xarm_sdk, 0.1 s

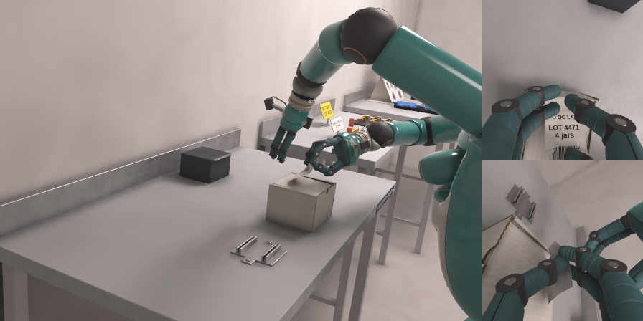R 449 -57 1015, 58 77 -27, 44 -1 90, 0, tips 0 -2 143, 12 4 145, -12 5 145. L 531 -46 1027, 28 -24 -93, -8 -97 23, 4, tips 0 11 146, 12 -10 147, -12 -10 147. Base. Camera 227 1154 1355, 31 -91 -28, -93 -35 9
right.set_servo_cartesian([448.7, -56.7, 1014.7, 106.8, -20.1, 136.9])
right.set_gripper_position(0)
right.move_thumb(0.0, -2.2, 142.9)
right.move_index(11.5, 3.7, 145.5)
right.move_middle(-11.5, 4.9, 144.9)
left.set_servo_cartesian([531.3, -45.7, 1026.5, 166.0, -17.2, -0.4])
left.set_gripper_position(25)
left.move_thumb(0.0, 10.9, 145.7)
left.move_index(11.5, -10.0, 146.6)
left.move_middle(-11.5, -10.0, 146.6)
base.move(0.0, 0.0, 0.0)

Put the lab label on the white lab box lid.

right.set_servo_cartesian([448.5, -58.0, 1015.1, 106.3, -20.3, 137.1])
right.move_thumb(0.0, 20.9, 127.8)
right.move_index(11.5, -17.9, 133.0)
right.move_middle(-11.5, -15.1, 133.0)
left.set_servo_cartesian([530.7, -46.2, 1026.6, 166.1, -17.2, -0.4])
left.set_gripper_position(24)
left.move_thumb(0.0, 10.5, 145.3)
left.move_index(11.5, -9.8, 146.7)
left.move_middle(-11.5, -9.9, 146.7)
base.move(-0.1, -0.1, 0.0)
